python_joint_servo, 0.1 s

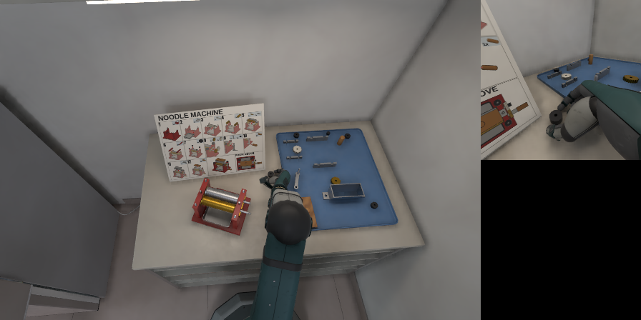R joints 46 45 112 -33 59, 527 -425 14, 71 2 -71, 2 -100 0, 22, tips 15 21 124, 15 72 125, 6 44 74. Torso joints 567. Base. Camera 155 -1 1012, 43 -30 -85, -56 -83 0
arm.servo_j([0.796, 0.790, 1.951, -0.569, 1.026])
arm.gripper.move(0.022)
arm.move_thumb(0.015, 0.021, 0.124)
arm.move_index(0.015, 0.072, 0.125)
arm.move_middle(0.006, 0.044, 0.074)
torso.move(0.567)
base.move(0.000, 0.000, 0.000)

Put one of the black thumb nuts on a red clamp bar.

arm.servo_j([0.793, 0.791, 1.947, -0.568, 1.028])
arm.gripper.move(0.016)
arm.move_thumb(0.015, 0.025, 0.124)
arm.move_index(0.015, 0.068, 0.125)
base.move(0.000, 0.000, -0.001)
